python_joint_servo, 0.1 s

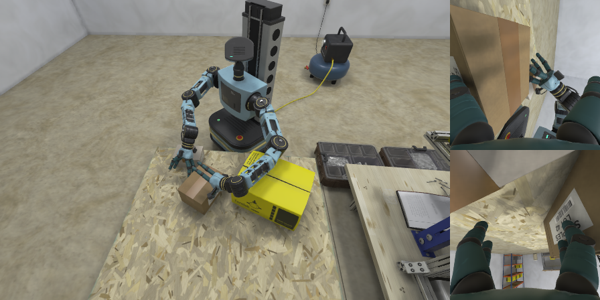R joints 83 -16 -82 49 52 -62 -41, 609 189 87, 57 28 -77, -37 93 7, 112, tips 19 -66 131, 19 66 131, -19 66 131, -19 -66 131. L joints 71 64 -60 60 135 -84 101, 566 359 162, 28 -82 -50, 15 -47 87, 112, tips 19 95 113, 19 -95 113, -19 -94 113, -19 95 113. Torso joints 47. Camera 801 873 1004, -38 -54 -75, -79 61 -3
right.servo_j([1.445, -0.273, -1.424, 0.858, 0.908, -1.091, -0.713])
right.gripper.move(0.112)
right.move_thumb(0.019, -0.066, 0.131)
right.move_index(0.019, 0.066, 0.131)
right.move_middle(-0.019, 0.066, 0.131)
right.move_ring(-0.019, -0.066, 0.131)
left.servo_j([1.246, 1.124, -1.049, 1.043, 2.362, -1.467, 1.763])
left.gripper.move(0.112)
left.move_thumb(0.019, 0.095, 0.113)
left.move_index(0.019, -0.095, 0.113)
left.move_middle(-0.019, -0.094, 0.113)
left.move_ring(-0.019, 0.095, 0.113)
torso.move(0.047)

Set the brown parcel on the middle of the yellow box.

right.servo_j([1.447, -0.317, -1.423, 0.808, 0.905, -1.084, -0.716])
left.servo_j([1.239, 1.118, -1.049, 1.080, 2.356, -1.430, 1.786])
left.move_index(0.019, -0.094, 0.113)
